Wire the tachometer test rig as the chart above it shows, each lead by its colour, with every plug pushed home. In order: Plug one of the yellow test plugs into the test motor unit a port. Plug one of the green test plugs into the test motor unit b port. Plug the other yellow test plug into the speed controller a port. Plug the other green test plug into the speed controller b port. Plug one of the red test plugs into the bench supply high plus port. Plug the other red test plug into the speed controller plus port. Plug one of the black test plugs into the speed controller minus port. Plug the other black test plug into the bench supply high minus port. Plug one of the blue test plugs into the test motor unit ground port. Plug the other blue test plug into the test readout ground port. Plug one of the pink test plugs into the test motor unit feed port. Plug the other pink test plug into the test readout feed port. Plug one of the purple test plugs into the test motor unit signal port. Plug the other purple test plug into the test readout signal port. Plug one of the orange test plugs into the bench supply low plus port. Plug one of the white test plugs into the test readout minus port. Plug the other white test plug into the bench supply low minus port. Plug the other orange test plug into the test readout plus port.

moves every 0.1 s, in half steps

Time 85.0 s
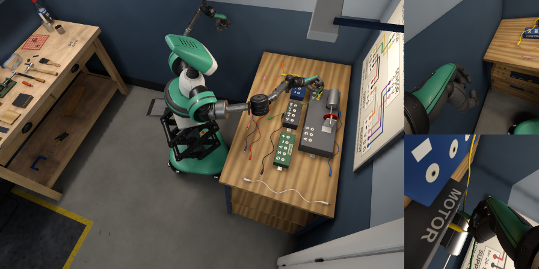C560 R649803494574521436565501576000t518545606i518561607m507545563r490543556l478542551e544764446 L505780625512594468409497459009t517470606i518436608m506457574r490460566l478461560e424800622

R495506506
R495510506500500503500
R498514503504500505500
R500516500505500506500
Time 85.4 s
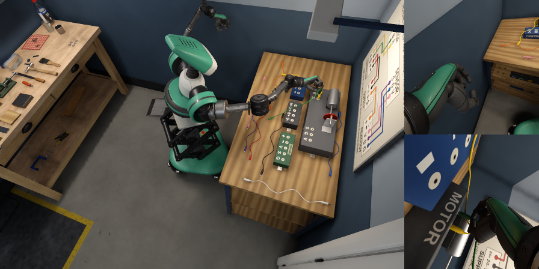C560 R649805495574524437565501576000t517545605i518561607m507545563r490543556l478542551e545765446 L504780625512594468409497459009t517470606i518436608m506457574r490460566l478461560e424800622

R498522499505500506500
R498526499504500508500
R501530498506500509500
R502530497506500509500
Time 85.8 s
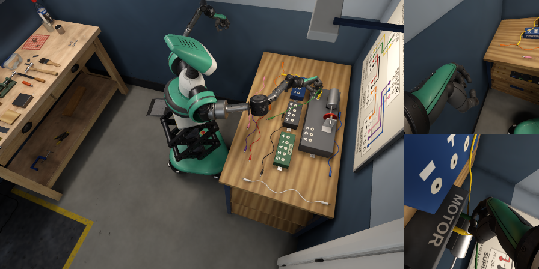C560 R648806495573529438565500576000t516545605i518562607m507545563r490543556l478542551e545765446 L504780625512594468409497459009t517470606i518436608m506457574r490460566l478461560e424800622

R501536498506500509500
R501538498
R503534500
R503520500498498506500
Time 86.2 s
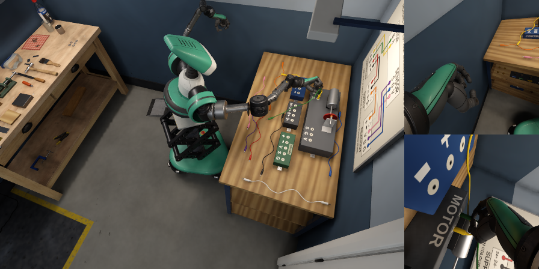C560 R648807495572532439565499576000t516545605i518562607m507545563r490543556l478542551e545766446 L504780625512594468409498459009t517470606i518436608m506457574r490460566l478461560e424800622

R503506500
R503502500
hold
hold
hold
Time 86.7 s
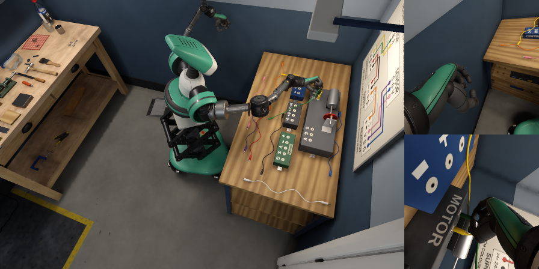C560 R648806495572533439565501576000t516545605i518562607m507545563r490543556l478542551e545765445 L504780625512594468409497459009t517470606i518436608m506457574r490460566l478461560e424800623

hold
hold
L504500498
L506496495502502501500
L513492489503506500500
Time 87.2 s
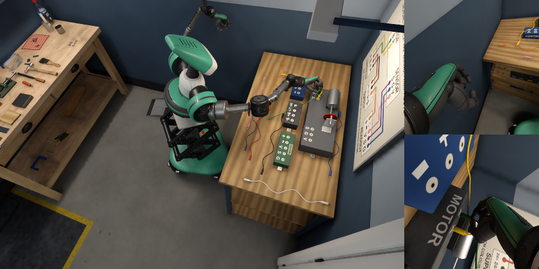C560 R648806495572533439565501576000t516545605i518562607m507545563r490543556l478542551e544765445 L505780624511594468408497460009t517470606i518436608m506457574r490460566l478461560e424799623

L519488481506508499500e510486507
Re499494504 L523484475507510500500e516480509
L526482472507512500500e515472511
L527480470508512499500e510466510
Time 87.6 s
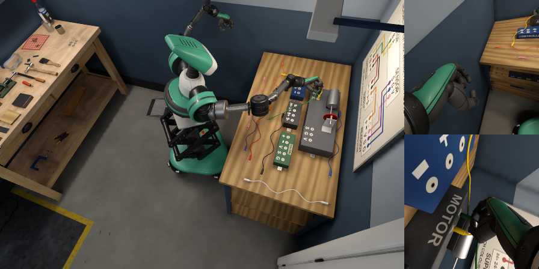C560 R648806495572533439565501576000t516545605i518562607m507545563r490543556l478542551e544764445 L510776619509596472405499467009t517470606i518436608m506457574r490460566l478461560e426794625

L525482469510512500500e507462510
L524482470510512503500e505456511
L520484473510512503500e499454509
L517486477509508501500e498452506
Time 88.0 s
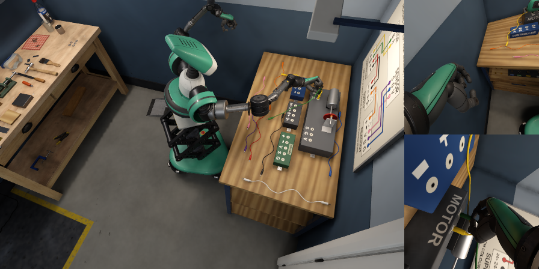C560 R648806495572533439565501576000t516545605i518562607m507545563r490543556l478542551e544764445 L514773613505598480403500476009t517470606i518436608m506457574r490460566l478461560e427784627

L511490485508504503500e488454503
L505494494505502504500e477454501
L500496503503500502500e474454498
L495500511502496501500e465464497
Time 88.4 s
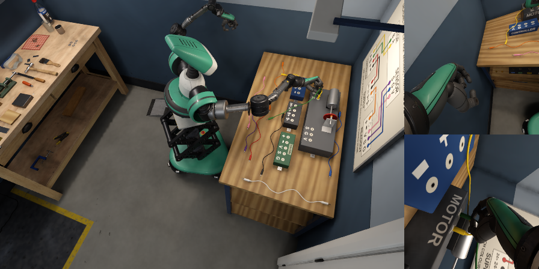C560 R648806495572533439565501576000t516545605i518562607m507545563r490543556l478542551e544764445 L515772612502599483403498477009t517470606i518436608m506457574r490460566l478461560e424775627

L489502519499492502500e461468492
L483506523497492500500e458470489
L481508526496490499500e454474489
L480512527493488500500e455484487
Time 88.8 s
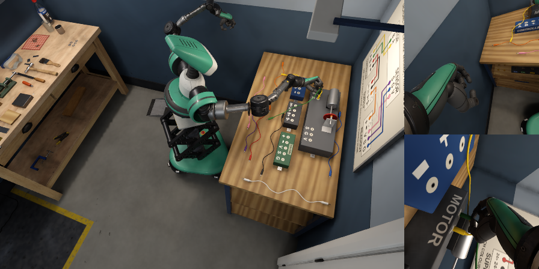C560 R648806495572533439565501576000t516545605i518562607m507545563r490543556l478542551e545764445 L511773617503598481405498470009t517470606i518436608m506457574r490460566l478461560e415769625

L479510529490488497500e459494488
L478512526488490496500e467508491
L481512523488490496500e470514490
L483514520489492495500e473512490
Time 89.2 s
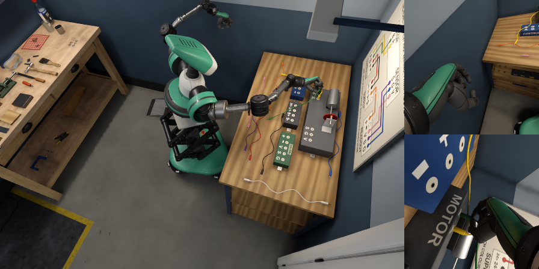C560 R648806495572533439565501576000t516545605i518562607m507545563r490543556l478542551e544764445 L507776622508596473407497463009t517470606i518436608m506457574r490460566l478461560e407770622

L485514517491492496500e475510490
L489510512492494497500e483508493
L493508510494496498500e489504495
L498504506496498499500e492504497
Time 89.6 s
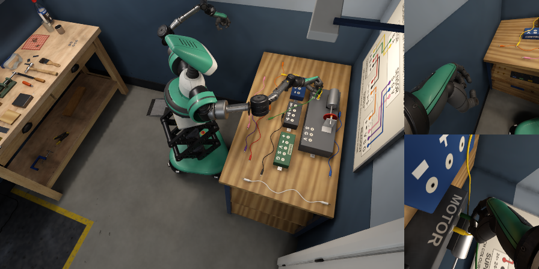C560 R648806495572533439565501576000t516545605i518562607m507545563r490543556l478542551e544764445 L505777625512594468409498459009t517470606i518436608m506457574r490460566l478461560e403771620

L499502502e500502500
L500500500
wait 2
Rt502506497i501493497
Rt500501499i500498499
Rt500499500i500501500
Rt500498500i500502500
Rt500497500i500503500
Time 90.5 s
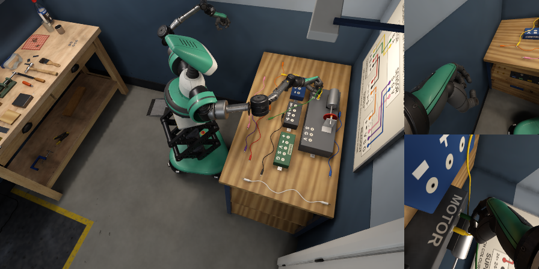C560 R648806495572533439565501576000t516544605i518562607m507545563r490543556l478542551e544764445 L504778625511594468409497459009t517470606i518436608m506457574r490460566l478461560e403772620

Rt500497500i500504500
hold
R501500498t501495501m500499503r500499502l500499501
R497496500t501492501i500499501m500499506r500497503l500500503
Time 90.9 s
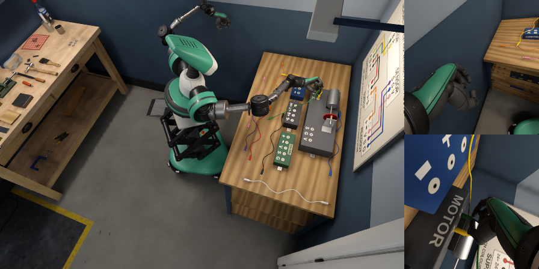C560 R649807495572533439565501576000t516541605i518566607m507545563r490543556l478542551e544764445 L505778625511594468409497459009t517470606i518436608m506457574r490460566l478461560e403772620

R489490509i500497501r500498506l500499504
R476484520i500496501m500500506r500499504l501497504
R462474532i500496500m500500505r500500503l501498505
R456466533500500503500t501496501i500501500m500499505r500500502
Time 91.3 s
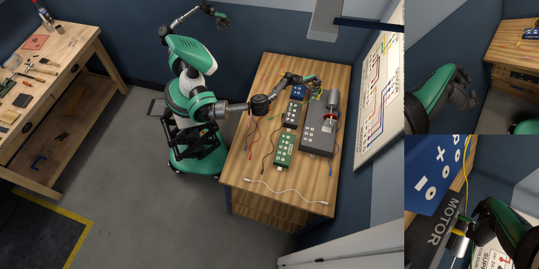C560 R644804499572533439565501576004t517534606i518562608m507544571r490540562l479539556e544762445 L505778625511594468409497459009t517470606i518436608m506457574r490460566l478461560e403772620

R456464523505502506500m500500502r500500502
R462468502511504513500t500497500m500500502r500500502l500500502
R472474477516506519500r500500502e490476466
R481482459521506525500r500500502e487476453
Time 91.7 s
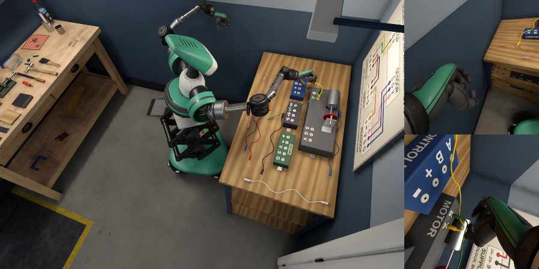C560 R636798500567543440566501575009t517530606i518564608m507544574r490540564l478539559e543758441 L505778625511594468409497459009t517470606i518436608m506457574r490460566l478461560e403772620

R484488451524506528500r500500502
R484492447524506528500
R487488446526508526500
R486490445526508526500
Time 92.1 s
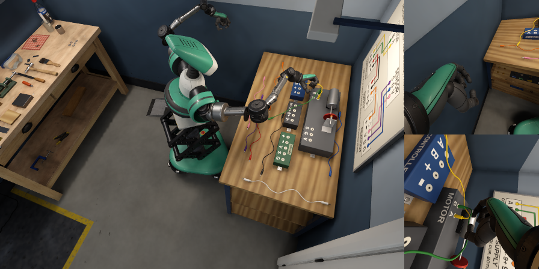C560 R632797489554565447569501572009t517530606i518564608m507544574r490540566l478539560e540756429 L505778625511594468409497459009t517470606i518436608m506457574r490460566l478461560e403772620

R484490447526508526500
R484490447526506526500
R487490446526506526500
R487492446527508527500
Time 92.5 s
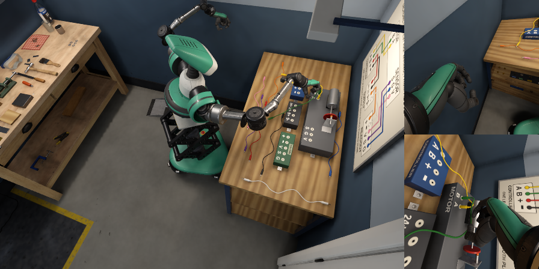C560 R629796478538583459572502569009t517530606i518564608m507544574r490540566l478539560e536757419 L505778625511594468409497459009t517470606i518436608m506457574r490460566l478461560e403772620

R486492445528508526500
R486490445527508524500e482506464
R486490445527506524500e484506468
R486490445527506524500e484508471
